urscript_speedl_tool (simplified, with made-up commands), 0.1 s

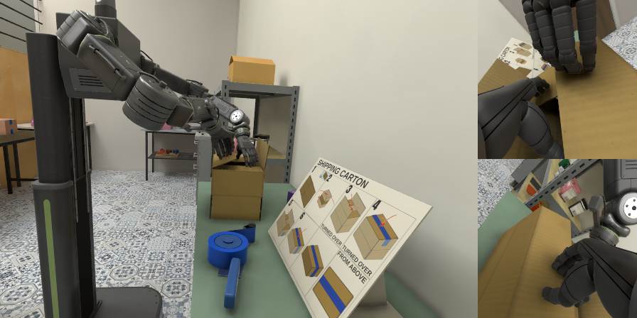R -50 180 953, 29 96 -1, 28 -7 96, 30, tips 13 18 104, 18 61 106, 3 60 105, -10 62 103, -23 62 92. L 24 223 1007, -3 100 -5, -34 3 94, 81, tips 13 31 88, 18 -110 90, 3 -111 91, -10 -111 88, -26 -105 71. Base. Camera 1165, 1 20 98, 100 -6 0

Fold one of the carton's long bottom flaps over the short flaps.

right: speedl(in_tool([0.015, -0.001, 0.046, 0.01, 0.38, -0.01]), a=5)
right: rq_move(158)
right: set_thumb([0.000, 0.000, 0.000])
right: set_index([0.000, 0.000, 0.000])
right: set_middle([0.000, 0.000, 0.000])
right: set_ring([0.000, 0.000, 0.000])
right: set_little([0.000, 0.000, 0.000])
left: speedl(in_tool([0.000, 0.000, 0.000, 0.00, 0.00, 0.00]), a=5)
left: rq_move(0)
left: set_thumb([0.000, 0.000, 0.000])
left: set_index([0.000, 0.000, 0.000])
left: set_middle([0.000, 0.000, 0.000])
left: set_ring([0.000, 0.000, 0.000])
left: set_little([0.000, 0.000, 0.000])
set_base([0.000, 0.000, 0.00])
